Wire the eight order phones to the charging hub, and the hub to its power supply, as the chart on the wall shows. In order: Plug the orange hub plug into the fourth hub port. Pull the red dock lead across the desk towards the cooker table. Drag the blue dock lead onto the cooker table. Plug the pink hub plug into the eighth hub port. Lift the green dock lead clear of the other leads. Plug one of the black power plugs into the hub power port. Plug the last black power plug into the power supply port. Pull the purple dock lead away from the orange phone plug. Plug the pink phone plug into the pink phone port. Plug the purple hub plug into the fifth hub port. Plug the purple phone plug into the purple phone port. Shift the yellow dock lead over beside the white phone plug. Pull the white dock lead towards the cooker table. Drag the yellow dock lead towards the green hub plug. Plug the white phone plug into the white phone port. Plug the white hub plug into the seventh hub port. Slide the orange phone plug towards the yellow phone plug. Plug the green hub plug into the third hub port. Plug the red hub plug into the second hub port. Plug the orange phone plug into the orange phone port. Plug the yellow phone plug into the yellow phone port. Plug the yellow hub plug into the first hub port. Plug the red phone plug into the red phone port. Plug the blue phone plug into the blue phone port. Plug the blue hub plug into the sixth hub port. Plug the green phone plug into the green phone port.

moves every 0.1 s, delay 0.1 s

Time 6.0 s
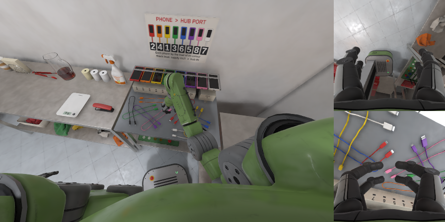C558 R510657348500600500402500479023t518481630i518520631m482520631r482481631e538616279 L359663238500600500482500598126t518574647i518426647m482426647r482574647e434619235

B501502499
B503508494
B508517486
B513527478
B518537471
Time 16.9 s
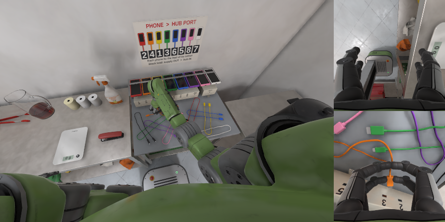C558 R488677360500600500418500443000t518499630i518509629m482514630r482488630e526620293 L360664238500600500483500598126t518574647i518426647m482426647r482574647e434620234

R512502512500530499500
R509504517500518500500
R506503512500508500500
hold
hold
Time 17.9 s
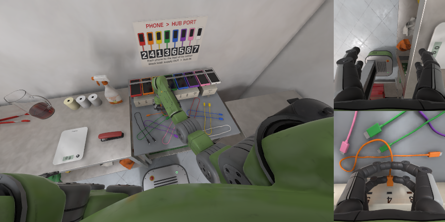C558 R493678366501600500402500479000t518499630i518509629m482514630r482488630e527620297 L359664238500600500482500598126t518574647i518426647m482426647r482574647e434620234

R500499512
R500499514
R499499511
R499498508
R500497507
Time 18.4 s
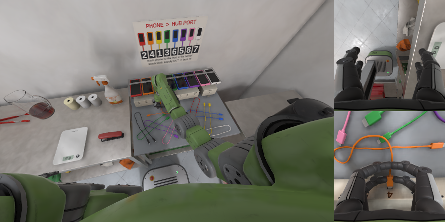C558 R492678371501600499402500479000t518499630i518509629m482514630r482487630e525618302 L359664238500600500483500598126t518574647i518426647m482426647r482574647e434620234

R499496510
R498496512
R499496512
Rr500535469
R500497507
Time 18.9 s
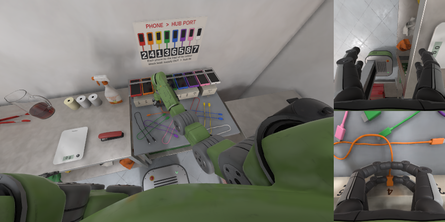C558 R491678375501600499402500479000t518499630i518509629m482514630r482487630e524616306 L359664238500600500483500598126t518574647i518426647m482426647r482574647e434620235

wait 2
R500497504
R501497500
R501497498t500518482i500472476m500468474r500531474
R501498498t500504493i500486490m500482488r500518488
Rt500487499i500505500m500500498r500500498
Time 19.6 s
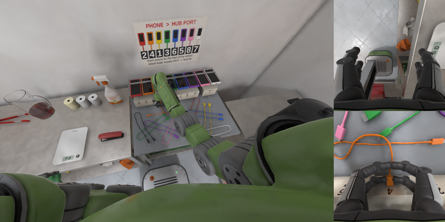C558 R492678373501600500402500479000t518499630i518509629m482514630r482487631e525617303 L359664238500600500483500598126t518574647i518426647m482426647r482574647e434620234

Rt500482501i500511502m500506500r500493500
Rt500484502i500513503m500507500r500492500
Rt500492501r500493500
Rt500498500m500502500r500498500
hold
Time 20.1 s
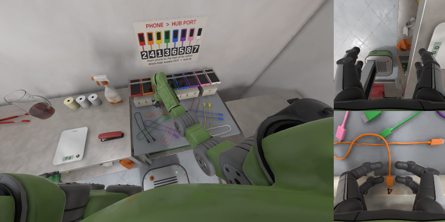C558 R491677373500600500402500479023t518480631i518519630m482520630r482480630e525617304 L360664238500600500482500598126t518574647i518426647m482426647r482574647e434620234

Rm500499500
hold
R501499500
hold
R502496498
R502492494
R504488486
R506486475
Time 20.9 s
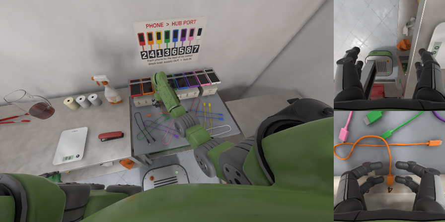C558 R492675371500600500402500479024t518480631i518520630m482519630r482480630e525617303 L360664237500600500483500598126t518574647i518426647m482426647r482574647e434620234

R516491471500503500500
R530498474500508500500
R541503480499512500500t500505500i500495500m500495500r500505500
R546504487499514500500
R547505491499514500500t500504500m500495500r500505500
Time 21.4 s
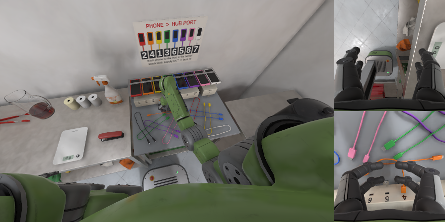C558 R505673360500600501400500492019t518483631i518518630m482517630r482482630e533623290 L360664238500600500482500598126t518574647i518426647m482426647r482574647e434620235

R547505492499514500500t500499500i500499500m500499500r500501500
R546504492499514499500t500506496i500489494m500489494r500511494
R546504491499514499500t500501500i500498500m500499500r500501500
R545504491500514499500t500504498i500493497m500493497r500507497
R541503492500513499500t500499502i500504503m500504503r500496503
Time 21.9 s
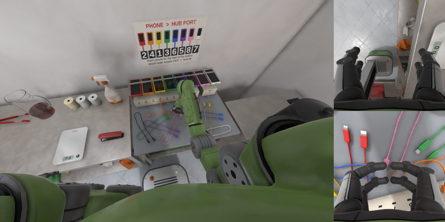C558 R530675355500600500402500518007t518487629i518510628m482510628r482490628e543627282 L359664238500600500483500598126t518574647i518426647m482426647r482574647e434620234

R529502495500509499500
R513501498
hold
R500500499
R500500499500500500500
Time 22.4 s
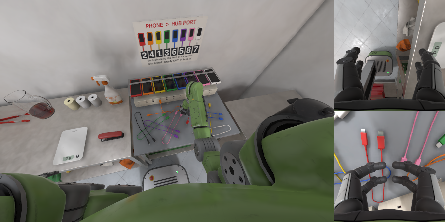C558 R539676354500600500404500528011t518487631i518513630m482513630r482487630e546628278 L359664238500600500483500598126t518574647i518426647m482426647r482574647e434620234

R501504502495502502500
R502511508489504504500
R502515513486505505500
R501517513485505505500
R501515508490504504500
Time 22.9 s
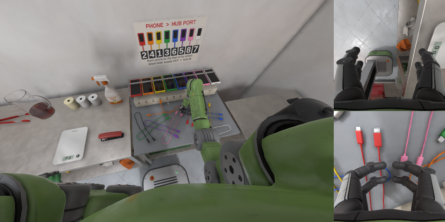C558 R540681357494599484406500534011t518487631i518514630m482513630r482487630e547625289 L359664238500600500482500598126t518574647i518426647m482426647r482574647e434620235

R501511502496502502500
R501507498
hold
hold
Rt500501500
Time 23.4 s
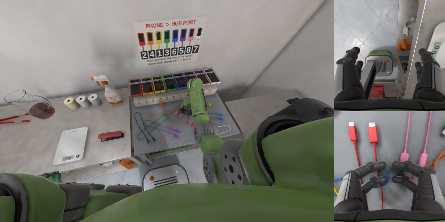C558 R540685359491597477407500536011t518487631i518514630m482513630r482487630e547624296 L359664238500600500482500598126t518574647i518426647m482426647r482574647e434620235

Rt500506500i500495500m500496501r500504501
hold
Ri500495500m500496501r500504501
Rt500504500i500495500m500495500r500505500 L501499499
Ri500495500m500495500r500505500
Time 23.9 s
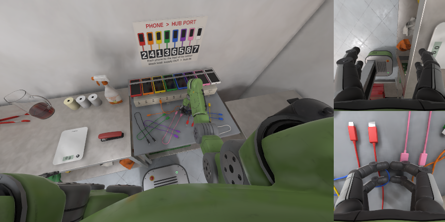C558 R540685359491597478407500536000t518493631i518509630m482509630r482491630e547624296 L359664238500600500483500598126t518574647i518426647m482426647r482574647e434620235

Rt500504500i500495500m500495500r500505500
Rt500504500i500494500m500495500r500505500
Rt500505499i500494499m500499500r500501500
Rt500504497i500493496m500494497r500506497
Rt500512490i500481486m500482488r500518488
R501501499t500520482i500470473m500471476r500529476
R501499499t500524476i500465463m500466466r500535466
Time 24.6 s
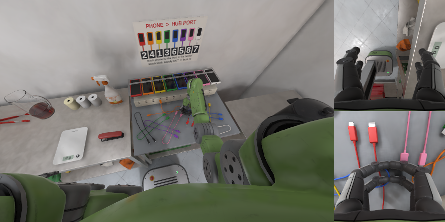C558 R540685359492597478407500536000t518496632i518506632m482506631r482492631e547624296 L359664238500600500482500598126t518574647i518426647m482426647r482574647e434620235

R501490499501500501500t500524477i500466464
R501478500502501503500t500523478i500466465
R502468500504501504500
R503463501505501504500
R503461501505501505500
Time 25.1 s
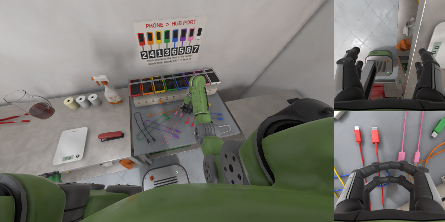C558 R540677359488597481407496537000t518497630i518505631m482506630r482493630e548622293 L359664238500600500483500598126t518574647i518426647m482426647r482574647e434620234

R503460501504502505500
R503461501506501505500
R504462502509500504500
R504461501512500503500
R505461501515500502500
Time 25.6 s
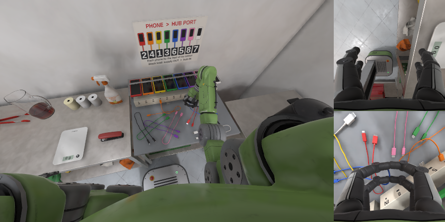C558 R541657360480598494409483537000t518497630i518505631m482506631r482494630e550616290 L359664238500600500482500598126t518574647i518426647m482426647r482574647e434620234

R505462501516500502500
R505462502516500502500
R506463502516500501500
R506463502517500501500r500533467
R505462502517499502500
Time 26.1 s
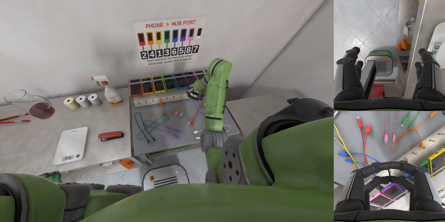C558 R544636362477594523410470531000t518497630i518505631m482506631r482494630e551617283 L359664238500600500482500598126t518574647i518426647m482426647r482574647e434620235

R505462501516499502500
R505464501516500502500
R505466501515500502500
R504475501511500501500
R502489500
